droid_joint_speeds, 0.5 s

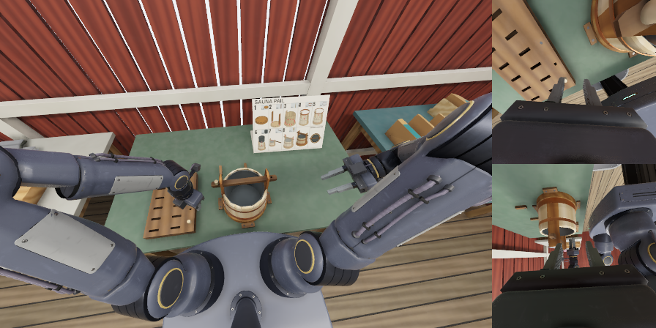R joints 8 14 -49 109 27 94 24, 269 -321 275, 0 82 -57, -100 0 0, 45. L joints -11 18 2 135 -35 37 9, 303 161 158, 0 0 -100, -56 -83 0, 36. Torso joints 529. Base. Camera 43 -10 772, 57 -7 -82, -13 -99 0

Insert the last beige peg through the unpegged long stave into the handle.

[0.00, 0.00, 0.00, 0.00, 0.00, 0.00, 0.00, 0.59, -0.13, 0.39, -0.76, 0.23, -0.47, -0.79, 1.14, 0.67, 0.000, 0.000, 0.000, 0.000]
